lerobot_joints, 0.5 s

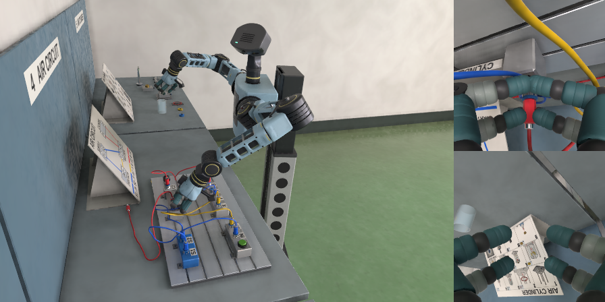R joints 112 70 -94 120 75 -95 -12, 487 -327 1043, 43 -25 -87, 52 86 0, 29, tips 19 -23 109, 19 23 109, -19 23 109, -19 -23 109. L joints 45 128 -77 129 -74 21 77, 345 473 883, 55 -8 -83, 13 99 0, 0, tips 19 5 107, 19 -5 107, -19 -10 106, -19 11 106. Torso joints 642. Base. Camera 230 1428 1586, -5 -89 -45, -100 4 4
{"right_j1.pos": 111.6, "right_j2.pos": 70.1, "right_j3.pos": -94.2, "right_j4.pos": 119.6, "right_j5.pos": 75.0, "right_j6.pos": -94.7, "right_j7.pos": -12.2, "right_grip.pos": 26, "right_thumb_x.pos": 18.6, "right_thumb_y.pos": -22.8, "right_thumb_z.pos": 109.0, "right_index_x.pos": 18.6, "right_index_y.pos": 22.8, "right_index_z.pos": 108.9, "right_middle_x.pos": -18.6, "right_middle_y.pos": 22.9, "right_middle_z.pos": 109.3, "right_ring_x.pos": -18.6, "right_ring_y.pos": -23.3, "right_ring_z.pos": 109.4, "left_j1.pos": 44.8, "left_j2.pos": 127.8, "left_j3.pos": -77.1, "left_j4.pos": 128.7, "left_j5.pos": -74.3, "left_j6.pos": 21.2, "left_j7.pos": 76.8, "left_grip.pos": 0, "left_thumb_x.pos": 18.6, "left_thumb_y.pos": 4.8, "left_thumb_z.pos": 106.9, "left_index_x.pos": 18.6, "left_index_y.pos": -4.8, "left_index_z.pos": 106.6, "left_middle_x.pos": -18.6, "left_middle_y.pos": -10.2, "left_middle_z.pos": 105.9, "left_ring_x.pos": -18.6, "left_ring_y.pos": 10.8, "left_ring_z.pos": 105.8, "t1.pos": 642.4, "forward.pos": 0.0, "left.pos": 0.0, "turn_left.pos": 0.0}

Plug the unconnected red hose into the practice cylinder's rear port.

{"right_j1.pos": 111.7, "right_j2.pos": 70.0, "right_j3.pos": -94.2, "right_j4.pos": 119.5, "right_j5.pos": 75.0, "right_j6.pos": -94.8, "right_j7.pos": -12.3, "right_grip.pos": 26, "right_thumb_x.pos": 18.6, "right_thumb_y.pos": -22.8, "right_thumb_z.pos": 108.9, "right_index_x.pos": 18.6, "right_index_y.pos": 22.7, "right_index_z.pos": 108.7, "right_middle_x.pos": -18.6, "right_middle_y.pos": 22.9, "right_middle_z.pos": 109.3, "right_ring_x.pos": -18.6, "right_ring_y.pos": -23.4, "right_ring_z.pos": 109.3, "left_j1.pos": 44.8, "left_j2.pos": 128.0, "left_j3.pos": -76.4, "left_j4.pos": 128.6, "left_j5.pos": -73.5, "left_j6.pos": 22.0, "left_j7.pos": 76.4, "left_grip.pos": 0, "left_thumb_x.pos": 18.6, "left_thumb_y.pos": 5.3, "left_thumb_z.pos": 104.9, "left_index_x.pos": 18.6, "left_index_y.pos": -2.3, "left_index_z.pos": 102.6, "left_middle_x.pos": -18.6, "left_middle_y.pos": -4.8, "left_middle_z.pos": 102.3, "left_ring_x.pos": -18.6, "left_ring_y.pos": 4.5, "left_ring_z.pos": 102.2, "t1.pos": 642.1, "forward.pos": 0.1, "left.pos": 0.0, "turn_left.pos": 0.0}
